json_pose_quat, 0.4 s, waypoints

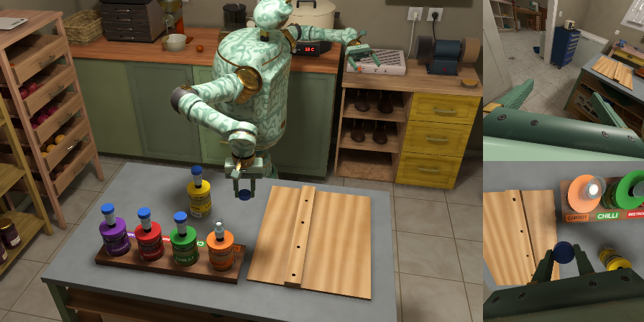R 248 -664 240, -1 0 -100, -93 -36 1, 38. L 433 375 266, 61 -72 -34, -76 -65 1, 110. Base. Camera 689 -1646 1125, -34 74 -58, 92 39 -3
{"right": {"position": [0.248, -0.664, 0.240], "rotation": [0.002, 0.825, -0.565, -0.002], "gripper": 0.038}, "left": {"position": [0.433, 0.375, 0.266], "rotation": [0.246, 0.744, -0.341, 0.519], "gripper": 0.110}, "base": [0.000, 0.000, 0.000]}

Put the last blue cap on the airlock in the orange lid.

{"right": {"position": [0.219, -0.754, 0.246], "rotation": [0.011, 0.822, -0.569, 0.000], "gripper": 0.028}}
